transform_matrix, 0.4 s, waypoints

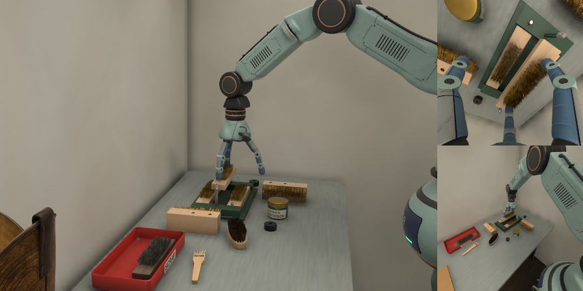R 558 -223 112, 0 1 -100, 100 -3 0, 131, tips 0 -82 146, 60 32 151, -61 33 151. Base. Camera 357 1185 529, 17 -96 -24, -98 -18 1
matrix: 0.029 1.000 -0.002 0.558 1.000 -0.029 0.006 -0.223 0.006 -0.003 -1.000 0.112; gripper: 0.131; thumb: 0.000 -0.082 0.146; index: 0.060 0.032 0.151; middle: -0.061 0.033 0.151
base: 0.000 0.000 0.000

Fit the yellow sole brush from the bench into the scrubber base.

matrix: 0.029 1.000 0.002 0.557 1.000 -0.029 0.004 -0.223 0.004 0.001 -1.000 0.090; gripper: 0.117; thumb: 0.000 -0.082 0.147; index: 0.050 0.031 0.153; middle: -0.051 0.031 0.153
